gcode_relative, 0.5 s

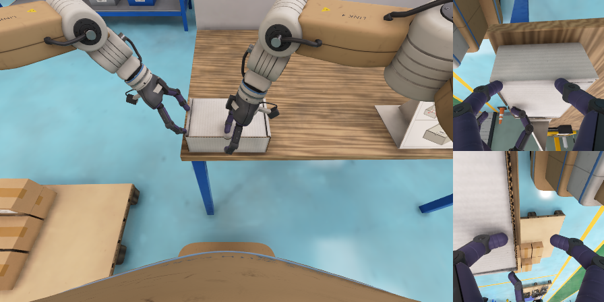R 410 2 91, -16 34 -93, -99 -1 17, 53, tips 0 -34 134, 0 36 136. L 484 124 96, -1 -51 -86, 100 -1 -1, 70, tips 0 44 144, 0 -43 145. Base. Head 0 57. Camera 92 2 538, 54 0 -84, 0 -100 0

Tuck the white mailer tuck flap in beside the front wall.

T1 G91 G1 X1.0 Y-0.4 Z11.8 A0.2 B-1.3 C0.0 S58.0
T1 M100 (thumb) 0.0 -3.1 1.3
T2 G91 G1 X-0.1 Y2.0 Z12.2 A0.0 B0.0 C0.0 S64.1
T2 M100 (thumb) 0.0 -1.3 -0.3
